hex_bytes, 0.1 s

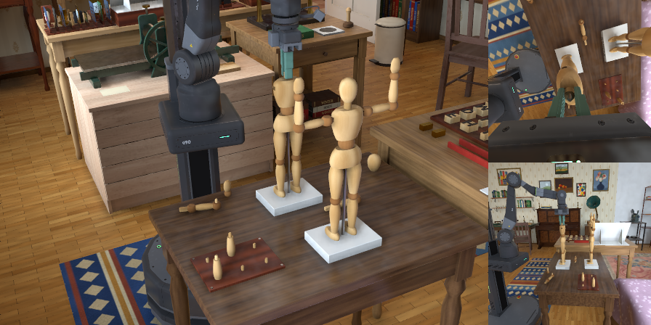R 89 503 1466, 0 100 0, 24 0 -97, 16. Base. Camera 1638, -2 46 89, 100 5 0

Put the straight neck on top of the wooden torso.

7FE7FE806800800800F08800800800
